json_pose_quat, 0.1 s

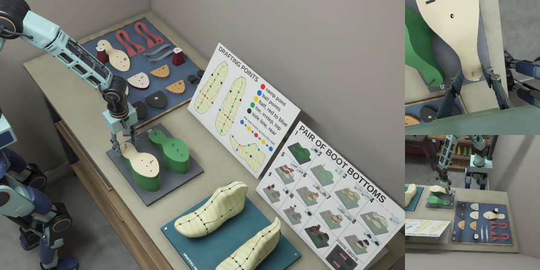R 397 -321 67, 0 0 -100, -100 0 0, 53. Base. Camera 8 -1260 1323, 39 50 -77, 79 -61 1
{"arm": {"position": [0.397, -0.321, 0.067], "rotation": [0.002, -0.706, 0.708, 0.001], "gripper": 0.053}, "base": [0.000, 0.000, 0.000]}

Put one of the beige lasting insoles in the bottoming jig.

{"arm": {"position": [0.398, -0.321, 0.061], "gripper": 0.040}}
